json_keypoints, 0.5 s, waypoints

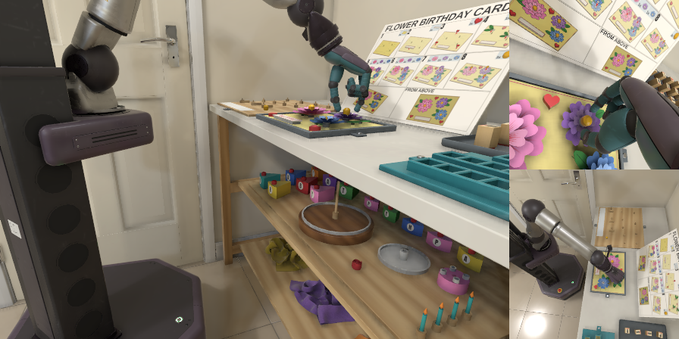R 363 -518 828, 0 0 -100, 52 -85 0, 17, tips 15 24 125, 15 70 126, 6 43 74, -10 41 65, -21 39 60. Base. Camera -352 -697 901, 81 50 -31, 52 -85 0
{"arm": {"points": [362.9, -517.7, 948.1, 353.0, -501.8, 828.2, 372.5, -533.5, 828.1], "thumb": [15.0, 24.4, 124.6], "index": [15.1, 70.0, 125.9], "middle": [6.2, 43.1, 74.3], "ring": [-9.8, 41.0, 65.2], "little": [-20.9, 38.5, 59.6]}, "base": [0.0, 0.0, 0.000]}

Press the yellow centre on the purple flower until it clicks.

{"arm": {"points": [352.2, -498.5, 962.7, 342.4, -482.7, 842.7, 361.8, -514.2, 842.7], "thumb": [14.9, 24.5, 124.6], "index": [14.7, 70.2, 125.7], "middle": [6.1, 43.3, 74.6], "ring": [-9.8, 40.0, 65.9], "little": [-20.5, 38.5, 59.5]}, "base": [-0.2, 0.2, 0.000]}
